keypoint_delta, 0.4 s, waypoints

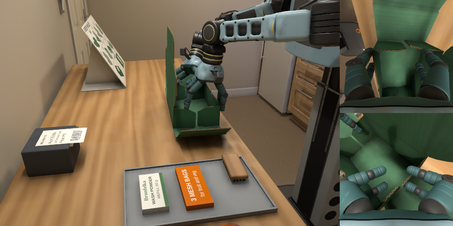R 44 384 987, -37 67 -64, -77 17 62, 34, tips 19 -25 109, 19 26 110, -19 25 109, -19 -25 109. L 103 368 814, -13 99 -3, -98 -14 -16, 99, tips 18 60 131, 19 -54 133, -19 -56 133, -19 53 133. Base. Camera 1322, -1 44 90, 100 2 0

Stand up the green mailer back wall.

R498495502507498495499503502t500500500i500513504m500498499r500500500 L495506498501504501511499504t500499500i500497499m500498499r500505498 B500500500
